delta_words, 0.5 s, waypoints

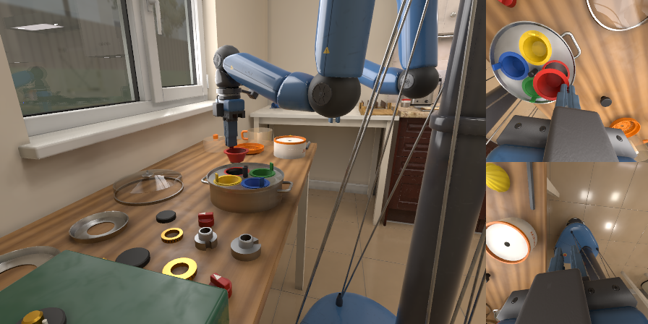R 361 174 1074, 0 100 0, 100 0 -4, 17. L -40 181 765, 0 100 0, -46 0 89, 3. Base. Camera 322, -1 30 95, 100 3 0

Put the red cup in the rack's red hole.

R down 1 ccw 1 L down 54 cw 1 close 3 B500500500
